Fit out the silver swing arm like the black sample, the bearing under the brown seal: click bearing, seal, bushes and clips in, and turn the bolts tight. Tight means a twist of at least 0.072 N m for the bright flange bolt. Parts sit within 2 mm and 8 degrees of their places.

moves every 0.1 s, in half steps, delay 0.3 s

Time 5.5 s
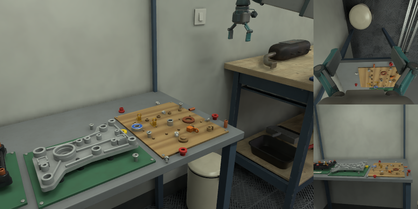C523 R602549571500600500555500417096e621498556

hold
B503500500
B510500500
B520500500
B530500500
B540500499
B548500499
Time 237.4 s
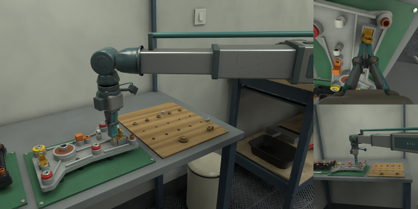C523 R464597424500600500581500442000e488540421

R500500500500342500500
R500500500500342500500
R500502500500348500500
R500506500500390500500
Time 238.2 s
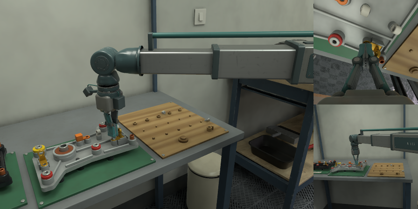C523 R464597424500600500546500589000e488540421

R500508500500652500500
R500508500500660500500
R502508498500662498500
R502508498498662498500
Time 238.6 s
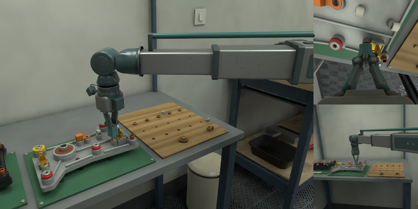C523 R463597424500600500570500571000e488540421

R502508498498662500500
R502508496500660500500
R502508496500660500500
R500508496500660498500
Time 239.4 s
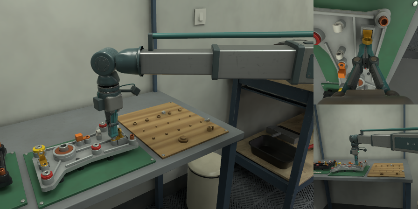C523 R464597425500600500546500411000e488540421

R498508496498662500500
R498508496500662500500
R498508496500662500500
R498508496500660500500
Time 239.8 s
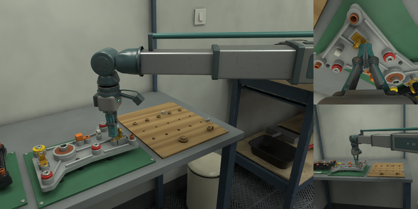C523 R464597424500600500470501405000e488540421

R498508496500660500500
R498508498500660500500
R498508498500662500500
R498508498500662500500
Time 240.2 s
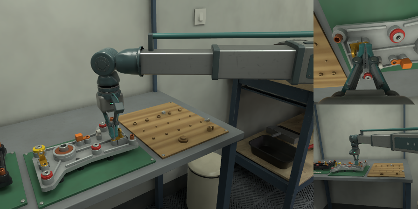C523 R464597424500600500407500463000e488540421

R500508498500662500500
R500508498500662500500
R500508496500654500500
R500508496500612500500
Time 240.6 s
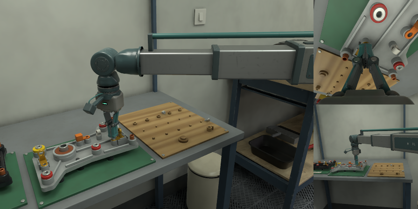C523 R464597424500600500413500549000e488540421

R500508496500564500500
hold
hold
R498508496498504500500
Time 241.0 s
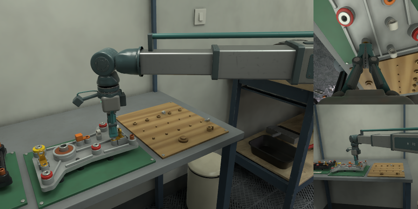C523 R464598424500600500482500598000e488540421

hold
hold
R498502496
R498498496500492500500
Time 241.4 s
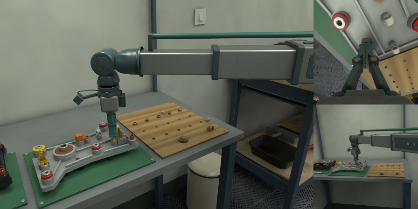C523 R464598424500600500488500599000e488540421

R500496496500452500500
R500496498498404500500
R500498500498366500500
R500500500498350500500
R500500500500344500500
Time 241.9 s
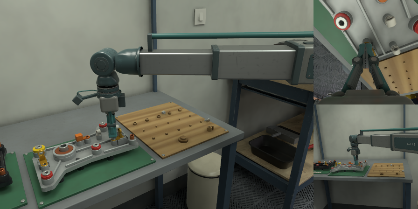C523 R463597424500600500481500598000e488540420

R500500500500342500500
R500500500500342500500
R500500500498342500500
R500500500498342500500
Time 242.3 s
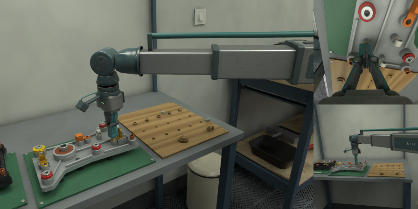C523 R463597424501600500418501557000e488540421

R500500500498340500500
R500500500500340500500
R500500500500340500500
R500500500500342500500
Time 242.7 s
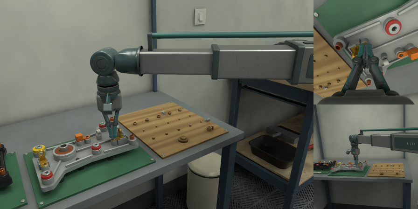C523 R464597424501600500408500461000e488540421

R500500500500342500500
R500500500498342500500
R500500500498342500500
R500500500498342500500
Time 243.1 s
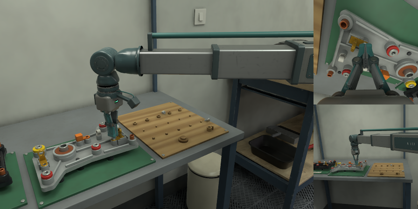C523 R464597424501600500472500404000e488540421

R500500500500342500500
R500500500500340502500
R500500500500340502500
R500500500500340500500
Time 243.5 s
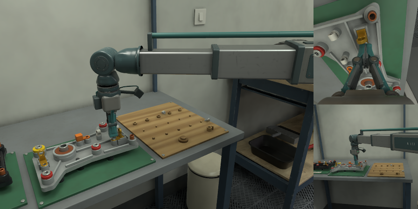C523 R464597424501600500548499412000e488540421

R500502500500342500500
R500502500500342500500
R500500500498342500500
R500500500498342500500
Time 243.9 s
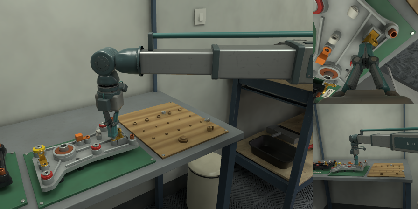C523 R464597424500600500598500482000e488540421

R500500500500350500500
R500506500500390500500
R500510500500446500500
R500510500500524500500
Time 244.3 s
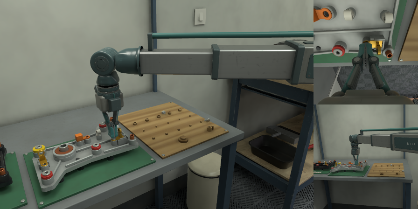C523 R463597424500600500576500565000e488540421

R500508500500590500500
R500508500500634500500
R500508500500654500500
R502508500500660500500
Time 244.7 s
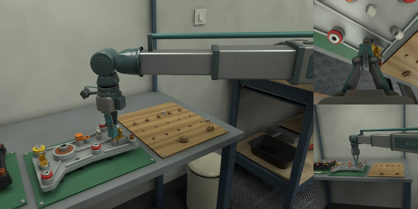C523 R463598424500600500548500588000e488540421

R502508500500660498500
R502508498500660498500
R502508498500662498500
R502508496500662500500
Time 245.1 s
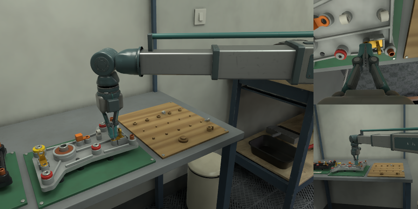C523 R463598424500600500597500524000e488540421

R502508496500662500500
R502508496500662500500
R500508496500662500500
R500508496500662500500
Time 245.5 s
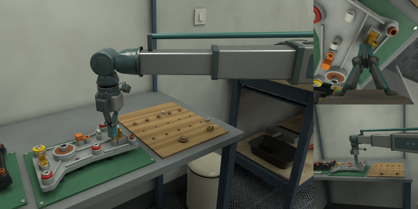C523 R463598425500600500586500449000e488540421

R500508496500660500500
R500508496498660500500
R498508496498660500500
R498508496498662500500
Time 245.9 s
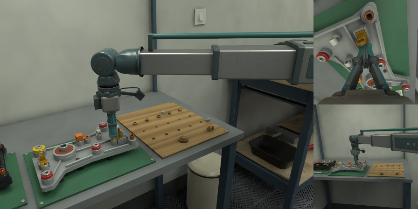C523 R464598425500600501514501401000e488540421

R498508496500662500500
R498508496500662500500
R498508496500662500500
R498508496500662500500
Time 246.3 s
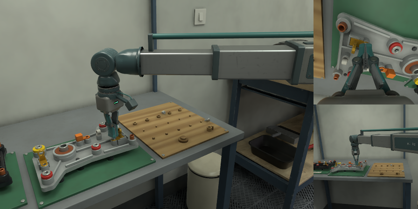C523 R464598424500600500424500435000e488541421

R498508496500660500500
R498508496500660500500
R498508496500660502500
R498508496500662502500
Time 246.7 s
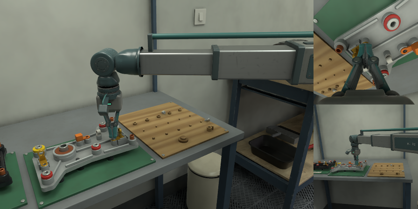C523 R464598424501600501402501518000e488541421

R498508496500654502500
R498508496500612500500
R498508496500564500500
hold
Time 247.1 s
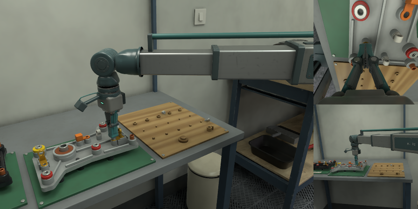C523 R464598424500600500443500582000e488541421

hold
hold
R498508498498502500500
hold
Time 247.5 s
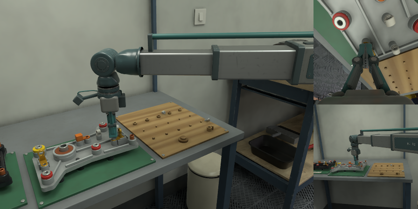C523 R464598424500600501487499599000e488541421

hold
R500502496
R500498496500492500500
R500498496500452500500
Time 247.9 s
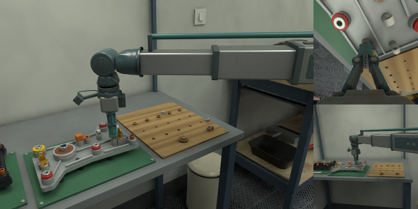C523 R464598424500600500488500599000e488541421

R500498496498404500500
R500498500500366500500
R498500502498350500500
R498500502500344500500
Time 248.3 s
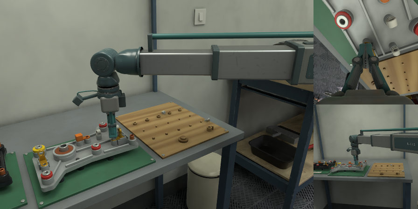C523 R464598424500600500475500597000e488540421

R500500500498342500500
R500500500500342500500
R500500500498342500500
R500500500500342500500
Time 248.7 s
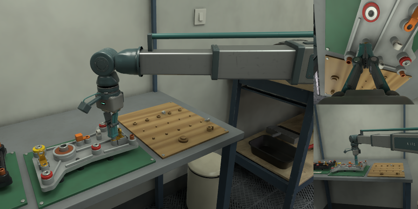C523 R463598424501600500407500537000e488540421

R500500500500340500500
R500500500500340500500
R500500500498340500500
R500500500498342500500
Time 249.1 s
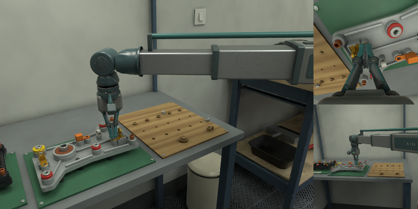C523 R463598424501600500408501461000e488540421

R500500500498342500500
R500500500500342500500
R500500500500342500500
R500500500500342500500
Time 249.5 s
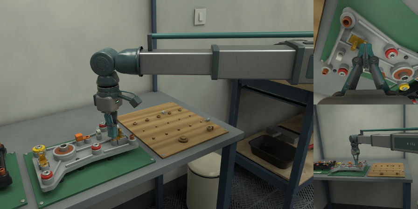C523 R463597424501600500472500404000e488540421

R500500500500340500500
R500500500498340500500
R500500500498340500500
R500500500498342500500
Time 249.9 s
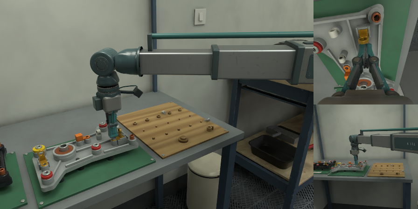C523 R463597424501600500557500418000e488540421

R500500500500342502500
R500500500500342502500
R500500500500342500500
R500500500500342500500
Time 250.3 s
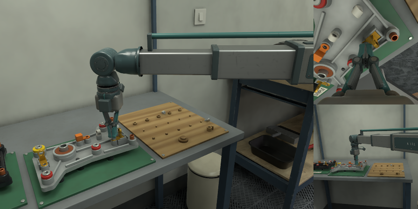C523 R463597424501600500600499493000e488540421

R500502500500350500500
R500506500500390500500
R500510500500446500500
R500510500500524500500
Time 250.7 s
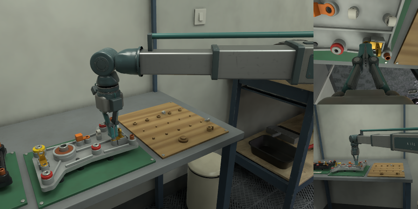C523 R463597424500600500568500573000e488540421

R500508500500590500500
R500508500500634500500
R500508500500654500500
R502508498500660500500
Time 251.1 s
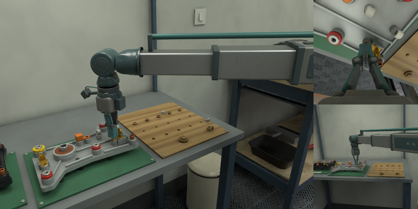C523 R463598424500600500548500588000e488541421

R502508498500660500500
R502508498500660500500
R502508496498662500500
R502508496498662500500
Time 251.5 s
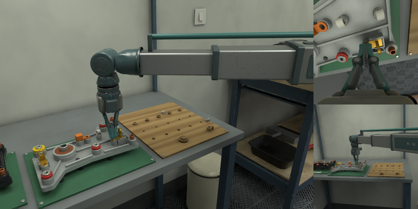C523 R463598424500600500597500524000e488541421

R500508496498662500500
R500508496500662498500
R500508496500662498500
R500508496500662500500
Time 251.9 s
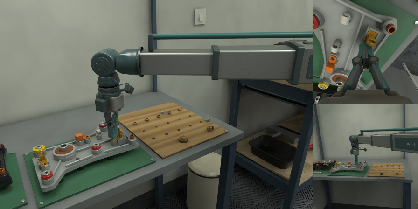C523 R463598424500600500573500431000e488541421

R500508496500660500500
R500508496500660500500
R498508496500662500500
R498508496500662500500
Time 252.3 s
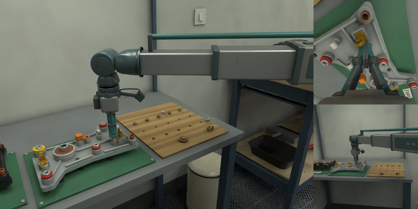C523 R464598425500600501503501400000e488541421

R498508496500662500500
R498510496500660500500
R498510496500662500500
R498510496500662500500
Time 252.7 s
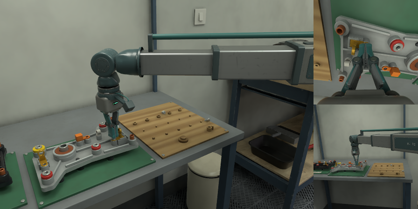C523 R464598424500600501417501444000e488541421

R498508496500662500500
R498510498500660500500
R498510498500660500500
R498510498500662500500
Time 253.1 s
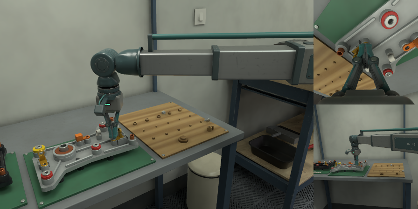C523 R464598424501600501402500518000e488541421

R498508498500654500500
R500508498500612500500
R500508496500564500500
hold
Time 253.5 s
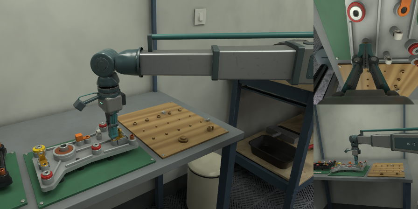C523 R464598424501600500452500588000e488541421

hold
hold
hold
R500504496498502500500
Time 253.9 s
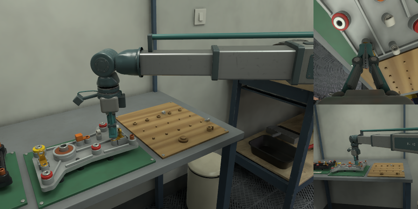C523 R464598424501600501487500599000e488541421

R500500496498494500500
R500498498498452500500
R500498498498404500500
R500498500500366500500
R500498500500350500500
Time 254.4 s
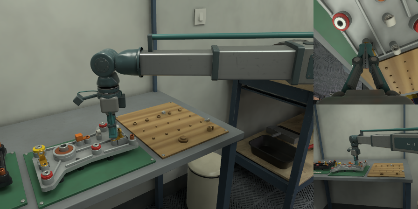C523 R464598424501600500486500599000e488541421

R498500500500344500500
R498500500498342500500
R500500500498342500500
R500500500498342500500
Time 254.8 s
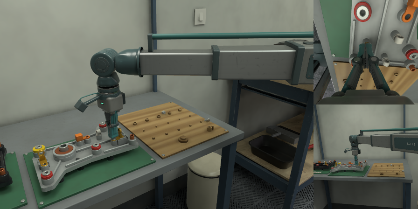C523 R464598424501600500424500565000e488540420

R500500500500342500500
R500500500500340500500
R500500500500340500500
R500500500498340500500
